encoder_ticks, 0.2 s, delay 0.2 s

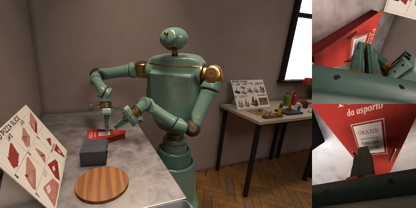R joints 83 61 -94 121 -131 76 82, 437 -224 66, 17 20 -97, -62 -74 -26, 0. L joints 33 -4 -67 106 17 -84 -32, 417 -173 92, 63 -53 -57, 43 -37 82, 5. Torso joints 300. Base. Camera 1150 512 506, -83 -49 -27, -52 86 3
2994,2742,982,3427,563,2913,2980,0,2421,2005,1290,3257,2238,1090,1680,5,300,0,0,2048

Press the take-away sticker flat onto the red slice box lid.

3039,2824,1008,3483,614,2959,2922,40,2444,2023,1339,3302,2310,1045,1655,41,300,0,0,2048
